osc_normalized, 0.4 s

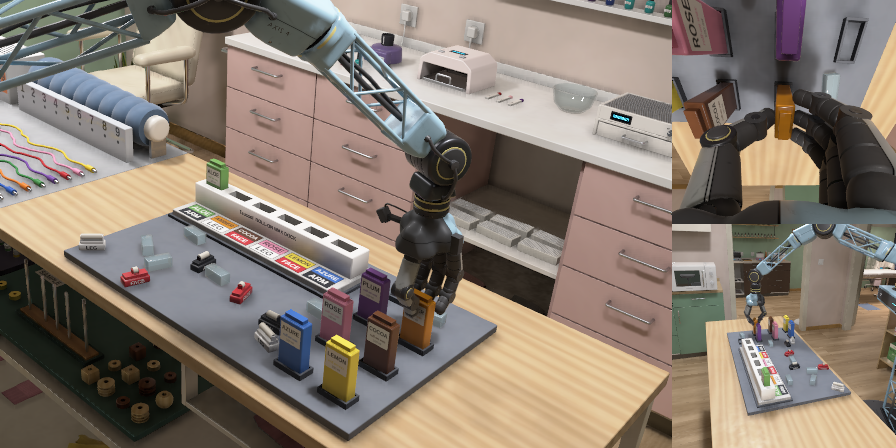R 891 -132 953, 3 1 -100, 92 38 3, 19, tips 0 -22 175, 30 19 177, 0 20 178, -30 19 177. Camera 172 -1129 1692, 43 79 -44, 89 -44 8

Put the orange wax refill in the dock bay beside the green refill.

[-0.019, 0.055, 0.433, 0.000, 0.000, 0.000, 0.95, 0.000, 0.000, 0.000, 0.000, 0.000, 0.000, 0.000, 0.000, 0.000, 0.000, 0.000, 0.000]
